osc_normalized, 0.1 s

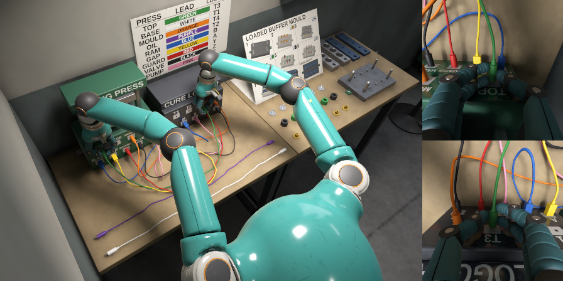R 654 -133 100, 2 1 -100, -10 100 1, 9, tips 0 -13 146, 12 13 147, -12 13 147. L 660 279 105, 3 1 -100, 0 100 1, 9, tips 0 14 146, 12 -12 147, -12 -12 147. Base. Camera -78 385 1025, 50 -38 -78, -56 -83 5

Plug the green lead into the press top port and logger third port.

[0.000, 0.000, 0.000, 0.000, 0.000, 0.000, 1.00, 0.000, 0.029, -0.011, 0.000, 0.007, -0.011, 0.000, 0.008, -0.011, 0.000, 0.000, 0.000, 0.000, 0.000, 0.000, 0.78, 0.000, 0.018, 0.002, 0.000, -0.010, 0.002, 0.000, -0.008, 0.001, 0.000, 0.000, 0.000]
